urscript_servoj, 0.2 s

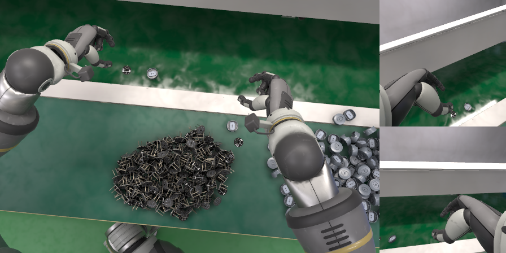R joints 92 2 -82 78 -122 45 -106, 621 255 236, -21 57 -79, 94 34 -1, 19, tips 13 17 104, 13 60 105, 5 37 62, -8 34 55, -18 33 50. L joints -11 45 47 122 51 -74 48, 458 500 201, 30 -30 -91, -71 -71 0, 18, tips 13 -18 104, 13 -60 105, 5 -37 62, -8 -33 55, -18 -33 50. Torso joints 210. Camera 409 184 946, 10 12 -99, 77 -64 0
servoj([1.6119, 0.0344, -1.4391, 1.3567, -2.1280, 0.7895, -1.8501]) # right
rq_move(196) # right
set_thumb([0.013, 0.017, 0.104]) # right
set_index([0.013, 0.060, 0.105]) # right
set_middle([0.005, 0.037, 0.062]) # right
set_ring([-0.008, 0.034, 0.055]) # right
set_little([-0.018, 0.033, 0.050]) # right
servoj([-0.1962, 0.7857, 0.8223, 2.1300, 0.8887, -1.2911, 0.8431]) # left
rq_move(199) # left
set_thumb([0.013, -0.018, 0.104]) # left
set_index([0.013, -0.060, 0.105]) # left
set_middle([0.005, -0.037, 0.062]) # left
set_ring([-0.008, -0.033, 0.055]) # left
set_little([-0.018, -0.033, 0.050]) # left
set_torso([0.210])

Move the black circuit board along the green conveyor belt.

servoj([1.6093, 0.0341, -1.4389, 1.3548, -2.1320, 0.7835, -1.8502]) # right
rq_move(207) # right
set_thumb([0.012, 0.019, 0.104]) # right
set_index([0.013, 0.059, 0.105]) # right
set_middle([0.005, 0.036, 0.062]) # right
set_little([-0.018, 0.033, 0.051]) # right
servoj([-0.1956, 0.7859, 0.8219, 2.1281, 0.8906, -1.2903, 0.8419]) # left
rq_move(197) # left
set_index([0.013, -0.061, 0.105]) # left
set_ring([-0.008, -0.034, 0.055]) # left
set_little([-0.018, -0.032, 0.050]) # left
